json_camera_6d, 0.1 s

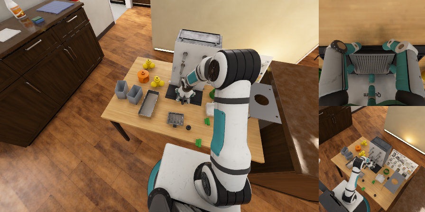R 198 -77 965, 8 28 96, -34 -90 29, 94, tips 0 -54 147, 51 -16 146, 33 47 147, -32 43 146, -55 -17 147. Base. Head 16 58. Camera 815, 0 -53 -85
{"arm": {"position": [0.198, -0.077, 0.965], "rotation": [-0.939, 0.344, -0.023, -0.336, -0.896, 0.289], "gripper": 0.094, "thumb": [0.000, -0.054, 0.147], "index": [0.051, -0.016, 0.146], "middle": [0.033, 0.047, 0.147], "ring": [-0.032, 0.043, 0.146], "little": [-0.055, -0.017, 0.147]}, "base": [0.000, 0.000, 0.000], "head": [0.280, 1.013]}

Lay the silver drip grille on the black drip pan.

{"arm": {"position": [0.197, -0.077, 0.965], "rotation": [-0.939, 0.344, -0.022, -0.336, -0.897, 0.289], "gripper": 0.072, "thumb": [0.000, -0.058, 0.147], "index": [0.055, -0.018, 0.146], "middle": [0.004, 0.020, 0.136], "ring": [-0.034, 0.047, 0.146], "little": [-0.020, 0.003, 0.135]}, "base": [0.000, 0.000, 0.000], "head": [0.280, 1.013]}
